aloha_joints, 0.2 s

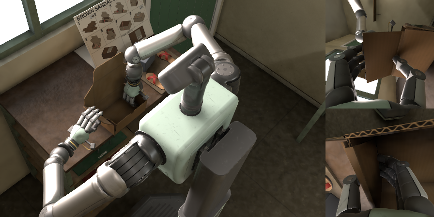R joints 81 38 -107 102 -70 -12 64, 473 -191 861, -1 0 -100, 2 100 0, 4, tips 0 -18 144, 23 2 145, 0 4 146, -23 5 146. L joints 25 47 -59 90 -17 55 35, 460 46 991, 5 -98 21, 2 -21 -98, 63, tips 0 42 145, 23 -43 147, 0 -40 146, -23 -37 146. Torso joints 815. Base. Camera -274 608 2348, 34 -47 -81, -74 -67 8
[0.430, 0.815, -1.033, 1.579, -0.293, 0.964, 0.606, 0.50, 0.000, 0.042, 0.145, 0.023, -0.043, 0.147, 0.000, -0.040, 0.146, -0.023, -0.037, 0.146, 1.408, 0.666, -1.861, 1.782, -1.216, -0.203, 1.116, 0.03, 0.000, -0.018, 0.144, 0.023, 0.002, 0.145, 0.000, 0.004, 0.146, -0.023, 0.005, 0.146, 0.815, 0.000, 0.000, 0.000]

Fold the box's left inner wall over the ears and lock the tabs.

[0.437, 0.820, -1.046, 1.564, -0.301, 0.968, 0.594, 0.72, 0.000, 0.065, 0.143, 0.023, -0.055, 0.147, 0.000, -0.048, 0.147, -0.023, -0.048, 0.146, 1.408, 0.663, -1.862, 1.780, -1.219, -0.204, 1.117, 0.00, 0.000, 0.004, 0.133, 0.023, -0.010, 0.140, 0.000, -0.004, 0.142, -0.023, -0.005, 0.141, 0.815, 0.000, 0.000, 0.000]
